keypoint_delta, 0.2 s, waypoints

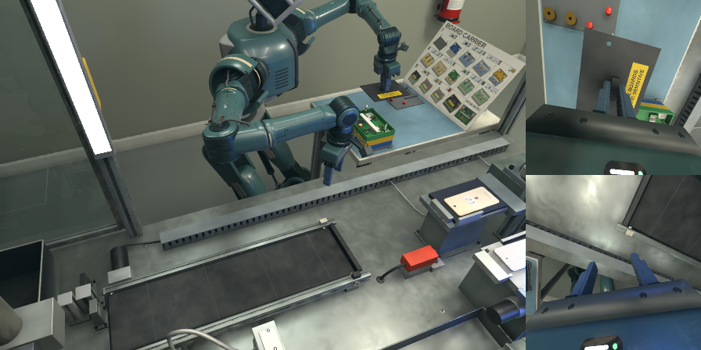R 191 735 767, -1 100 0, -55 -1 -84, 60. L 473 779 1307, 17 98 5, 31 -1 -95, 13. Base. Camera 894, -1 69 72, 100 1 0

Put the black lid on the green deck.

R500500500500499500500500500 L506499482491499497511500474 B500500500
